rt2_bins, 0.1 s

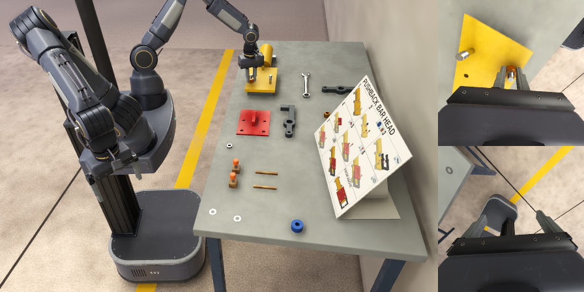R 99 -451 1019, 0 0 -100, -76 -65 0, 110. L 510 332 885, 0 0 -100, -97 -22 0, 21. Base. Camera 436 -1101 1712, -6 76 -65, 100 2 -7

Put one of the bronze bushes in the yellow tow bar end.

0 128 128 128 128 128 128 0 128 128 127 128 128 128 254 128 128 128
